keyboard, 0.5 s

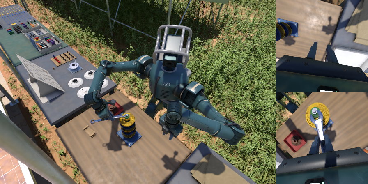R -174 790 558, 36 93 9, 24 1 -97, 18. L 141 752 414, -1 100 1, 67 1 -75, 30. Base. Camera 1836, -1 72 70, 100 2 0

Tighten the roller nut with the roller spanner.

R> d4 f13 w15 e9 x18
